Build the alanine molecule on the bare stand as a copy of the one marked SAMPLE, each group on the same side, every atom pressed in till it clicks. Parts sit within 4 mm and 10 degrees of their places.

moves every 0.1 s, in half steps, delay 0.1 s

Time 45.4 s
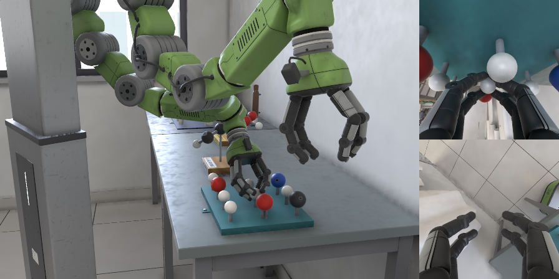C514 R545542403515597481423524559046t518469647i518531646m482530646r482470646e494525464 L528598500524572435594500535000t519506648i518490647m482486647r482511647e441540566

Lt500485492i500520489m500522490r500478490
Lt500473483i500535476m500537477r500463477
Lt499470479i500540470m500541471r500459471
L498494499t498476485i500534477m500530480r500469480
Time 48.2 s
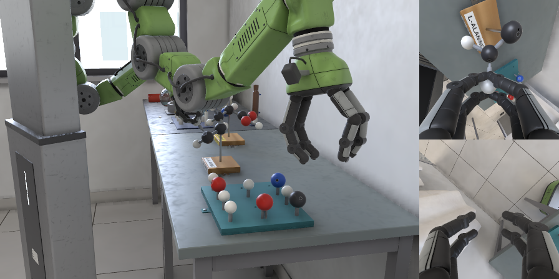C514 R544542403515597481423524559046t518469647i518531646m482530646r482470646e495525464 L487566574538587468588455485000t520502645i518492646m482494644r482505644e397549581

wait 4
L497500501
hold
hold
L499500502
L500500500501498503500
L501502498503496503500
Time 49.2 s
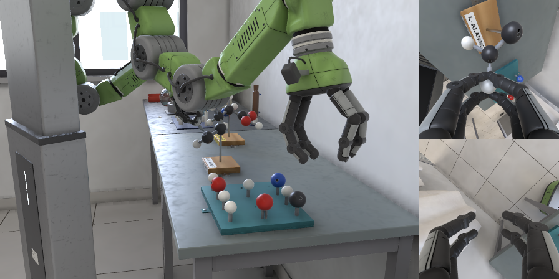C514 R544542403515597481423524559046t518469647i518531646m482530646r482470646e495525464 L487567574538587468588456485000t520502645i518492646m482494644r482505644e397549581

L501502498503496503500
L503504499503498503500
L504504501501498503500
L503506503
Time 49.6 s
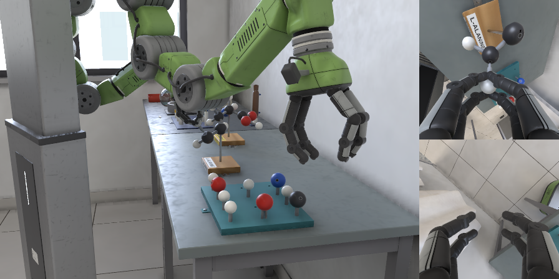C514 R544542403515597481423524559046t518469647i518531646m482530646r482470646e495525464 L488568574536589471590458486000t520502645i518492646m482494644r482505644e399549581

L503508505
L502508507
L502508507
L504508506
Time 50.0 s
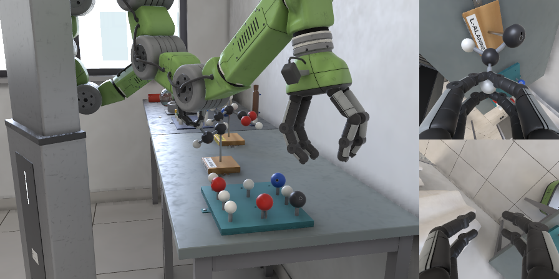C514 R544542403515597481423524559046t518469647i518531646m482530646r482470646e495525464 L489569575536588471590459486000t520502645i518492646m482494644r482505644e399550581

L504508506
L503508505
L502508507
L504510508t498475483i500538473m500533477r500466476
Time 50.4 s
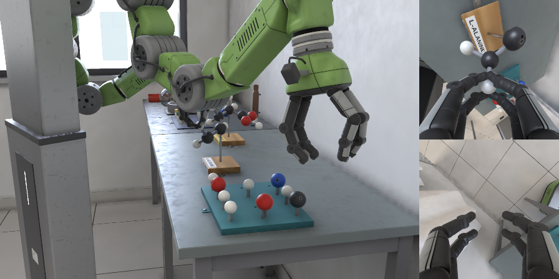C514 R544542403515597481423524559046t518469647i518531646m482530646r482470646e495525464 L490571575537588471590458486000t520502645i518492646m482494644r482505644e399550581

L506512508t498472479i500541468m500537472r500463471
L507514511t498469477i500544464m500540468r500460467
L508516513
L501500504
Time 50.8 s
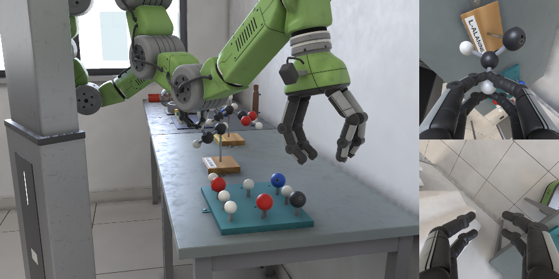C514 R544542403516597481423524559046t518469647i518531646m482530646r482470646e495525464 L490571575537588471590458486000t520501645i518492646m482495644r482504644e400550581

hold
L501502504
hold
hold
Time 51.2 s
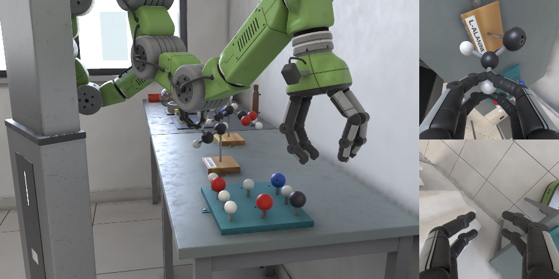C514 R544542403515597481423524559046t518469647i518531646m482530646r482470646e495525464 L490571575536588471590458486000t520501645i518492646m482495644r482504644e399550581

hold
L497498503
L495494503
hold
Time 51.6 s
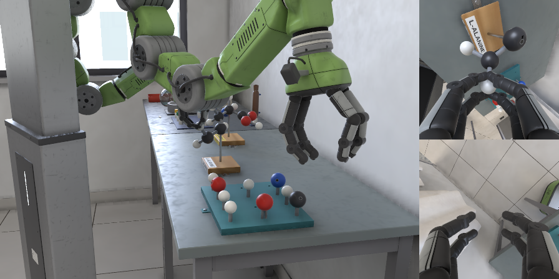C514 R544542403515597481423524559046t518469647i518531646m482530646r482470646e495525464 L490571575536588471590459486000t520501645i518492646m482495644r482504644e399550581

hold
L493494502
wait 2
L495496503t498474481i500540469m500535473r500464472
L497498503t498494493i500518488m500514490r500486490
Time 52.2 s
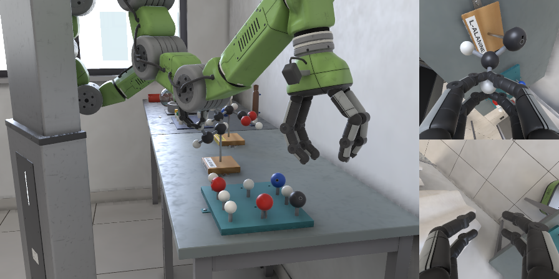C514 R545542403515597481423524559046t518469647i518531646m482530646r482470646e495525464 L490571575536588471590459486000t520501645i518492646m482495644r482504644e399550581

Lt499520501i500489499m500486501r500515501
Lt499525502i500477501m500475503r500526503
Lt499529503i500472502m500470504r500529503
L497496503t499517501m500477502r500520502
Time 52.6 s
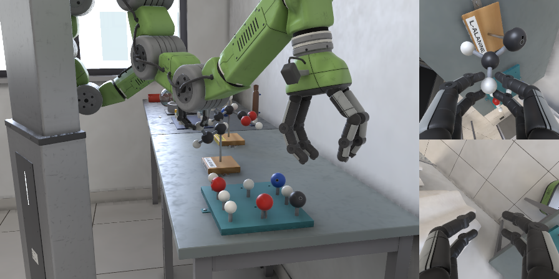C514 R544542403515597481423524559046t518469647i518531646m482530646r482470646e495525464 L490571576536588471590459487035t519526647i518475646m482475647r482526646e399550581

L492484506t499506500i500493500m500492500r500506500
L487468508i500501500m500501500
L487450506497494501500t500498500r500498500
L494442498492486504500
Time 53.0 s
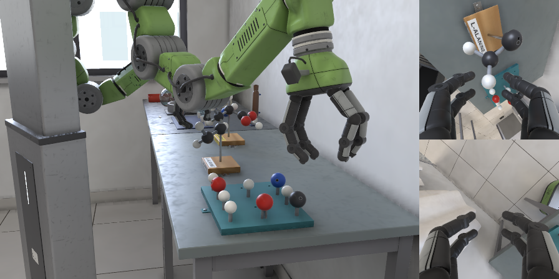C514 R544542403515597481423524559046t518469647i518531646m482530646r482470646e495525464 L488564577537588471590459488048t518532647i518468646m482468647r482532646e400548581

L525450468484472510500
L559466435477458513500
L578488416472444516500
L585508410467436517500
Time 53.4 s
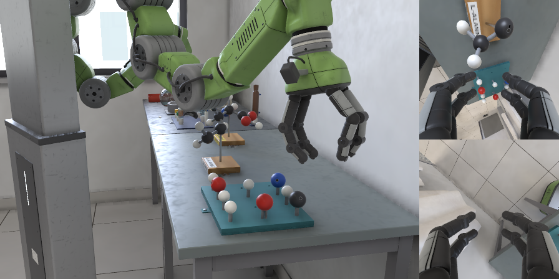C514 R544542403515597481423524559046t518469647i518531646m482530646r482470646e495525464 L498557565538587469592468521046t518531647i518469646m482469647r482531647e410544581

L581524413463432517500
L578530418463430517500
L574536421463430517500
L574542423463430517500
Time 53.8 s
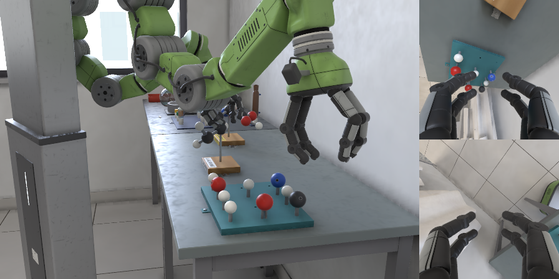C514 R545542403515597481423524559046t518469647i518531646m482530646r482470646e495525464 L516563547541585466572492569046t518531647i518469646m482469647r482531647e420543578

L576552424463430515500
L576562424465432516500
L573572427468440515500
L566576435473448512500
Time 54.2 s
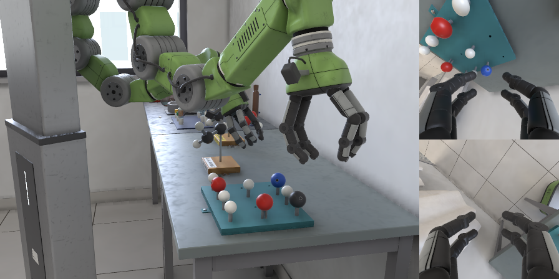C514 R545542403515597481423524559046t518469647i518531646m482530646r482470646e495525464 L532576531546582467531520593046t518531647i518469646m482469647r482531647e430541571

L549568455481464506500
L532552473489480501500
L517536487496492499500
L508522494
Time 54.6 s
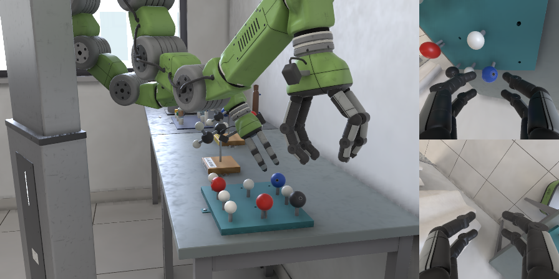C514 R545542403515597481423524559046t518469647i518531646m482530646r482470646e494525464 L541588524549581468513530595046t518531647i518469646m482469647r482531647e437540568

L503514497
L501506498
hold
L498500499
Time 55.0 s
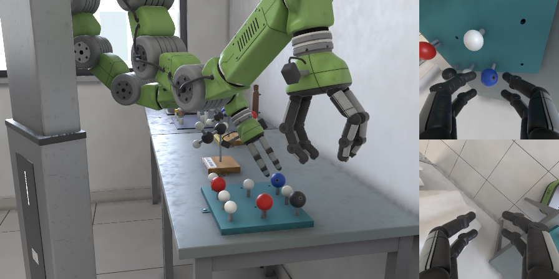C514 R545542403515597481423524559046t518469647i518531646m482530646r482470646e494525464 L542590523549581468513529595046t518531647i518469646m482469647r482531647e437540567

hold
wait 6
L503506497t500495500i500504500m500505500r500495500
L509516492
L511522491t500495500i500504500m500505500r500495500
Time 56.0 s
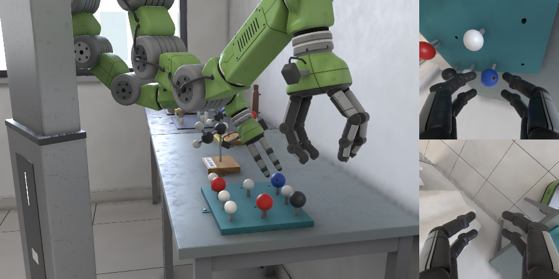C514 R544542403515597481423524559046t518469647i518531646m482530646r482470646e494525464 L542591523549581468513529595041t518528647i518471646m482471647r482529647e439539567

L511522491t500495500i500504500m500505500r500495500
L509516492t500495500i500504500m500505500r500495500
L504510495t500495500i500504500m500505500r500495500
L501504498t500495500i500504500m500505500r500495500
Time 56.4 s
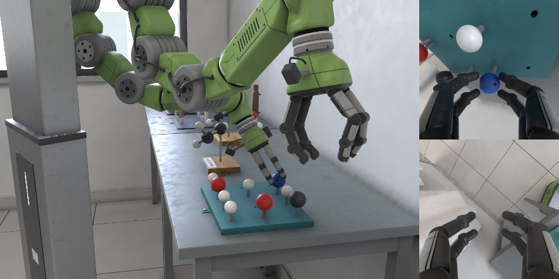C514 R545542403515597481423524559046t518469647i518531646m482530646r482470646e494525464 L545595521549581468513529595030t518522647i518476646m482477647r482523646e441538565

Lt500495500i500504500m500505500r500495500
Lt500495500i500504500m500501500r500495500
Lt500501500i500504500r500495500
Lt500493497i500508497m500511496r500491497
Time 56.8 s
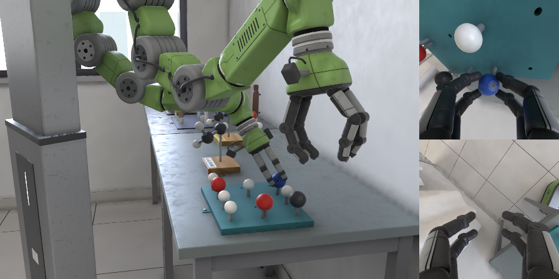C514 R544542403515597481423524559046t518469647i518531646m482530646r482470646e494525464 L545596520549581468513529595023t518518647i518479647m482479647r482519647e441538565

Lt500480490i500528487m500532485r500473486
Lt500468482i500542474m500546472r500458473
Lt500466480i500545470m500548467r500455468
hold
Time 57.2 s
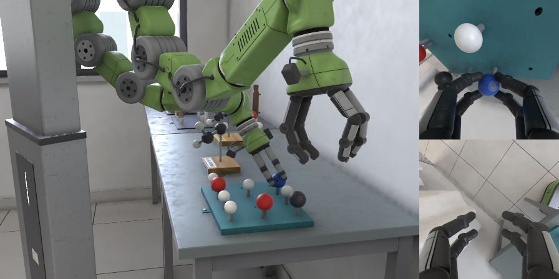C514 R545542403515597481423524559046t518469647i518531646m482530646r482470646e494525464 L545596520549581468513529595016t519514645i518482645m482483646r482516645e441538565

Lt498469481m500546468
L497494503
L497478503
L497460501
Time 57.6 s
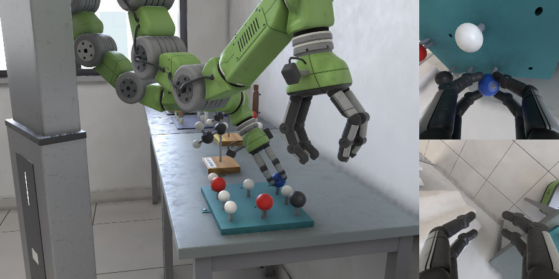C514 R545542403515597481423524559046t518469647i518531646m482530646r482470646e494525464 L545594520549581468513530595014t520513645i518483645m482483646r482515645e441538565

L497444503499498502500
L496432505496496505500
L492414518489488513500
L484400535483478526500
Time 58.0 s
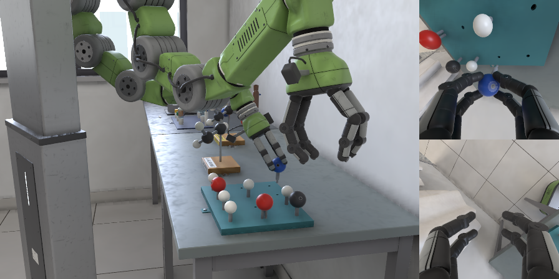C514 R545542403515597481423524559046t518469647i518531646m482530646r482470646e495525464 L545581522547582467508533594014t520513645i518483645m482483646r482515645e441536566

L477398558475470536500
L470406577468464540500e522472537
L465422594462460544500
L459440606460458546500
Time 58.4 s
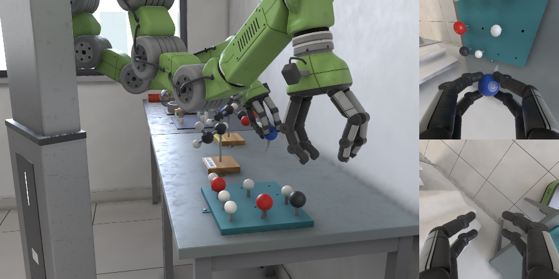C514 R545542403515597481423524559046t518469647i518531646m482530646r482470646e494525464 L539561537534585459473551582014t520513645i518483645m482483646r482515645e444531574

L454458613457456547500
L452472613453456546500
L452486613450456544500
L452496615448456542500
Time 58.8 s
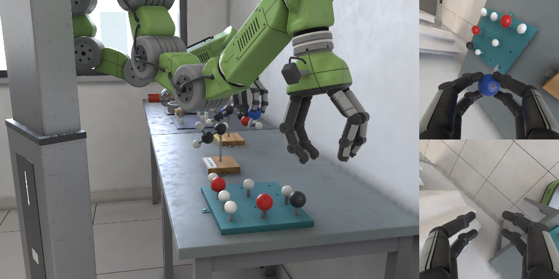C514 R545542403515597481423524559046t518469647i518531646m482530646r482470646e495525464 L529555560524577441434558548014t520513645i518483645m482483646r482515645e440528587

L448508618446456537500t497471482i501544470m501546468r501456469
L448518618443456534500i501544470m501546468r501456469
L447528617442458529500i501544470m501546468r501456469
L447536615444460524500i501544470m501546468r501456469
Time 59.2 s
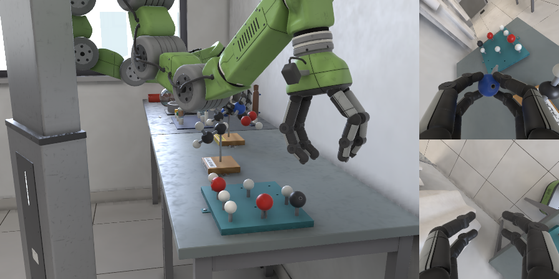C514 R544542403515597481423524559046t518469647i518531646m482530646r482470646e495525464 L519557584530555422413549500014t520513645i518483645m482483646r482515645e431530599

L447546611447462520500i501544470m501546468r501456469
L446554606451464515500i501544470m501546468r501456469
L448562601454468510500i502544470m502546468r502456469
L448572592458472505500i502544470m502546468r502456469
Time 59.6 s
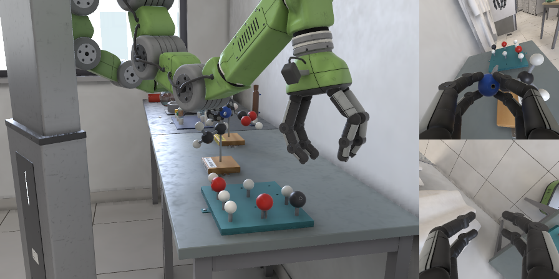C514 R544542403515597481423524559046t518469647i518531646m482530646r482470646e495525464 L508568607547529416413531462014t520513645i518483645m482483646r482515645e424533608

L453584571465476503500i502544470m502546468r502456469
L462588544474480502500i502544470m502546468r502456469
L478562503485488499500i502544470m502546468r502456469
L495526471i502544470m502546468r502456469
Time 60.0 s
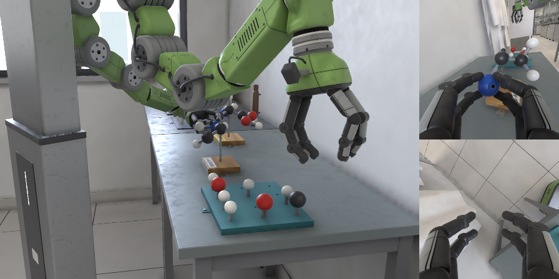C514 R545542404515597481423524559046t518469647i518531646m482530646r482470646e495525464 L502583618558512419419520445014t520513645i518483645m482483646r482515645e424536616

L500504462i502544470m502546468r502456469
L500496475502498501500i502544470m502546468r502456469
L500496487t497471483i502544470m502546468r502456469
L499498496i502544470m502546468r502456469
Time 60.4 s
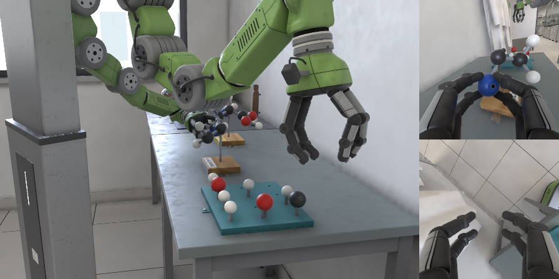C514 R544542403515597481423524559046t518469647i518531646m482530646r482470646e495525464 L502584611559512420420520444014t520513645i518483645m482483646r482515645e421539611

Li502544470m502546468r502456469
L498498499i502544470m502546468r502456469
Li502544470m502546468r502456469
Li502544470m502546468r502456469
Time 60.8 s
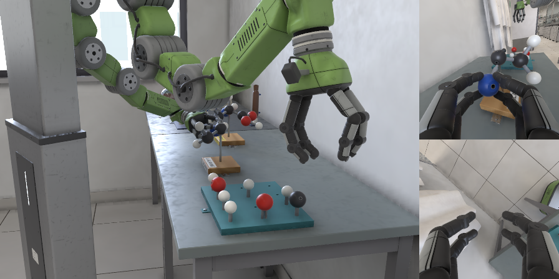C514 R545542404515597481423524559046t518469647i518531646m482530646r482470646e495525464 L502584611559512420420520444014t520513645i518483645m482483646r482515645e421539610

Li502544470m502546468r502456469
Li502544470m502546468r502456469
L497500501498498499500i502544470m502546468r502456469
L498500499499494497500i502544470m502546468r502456469
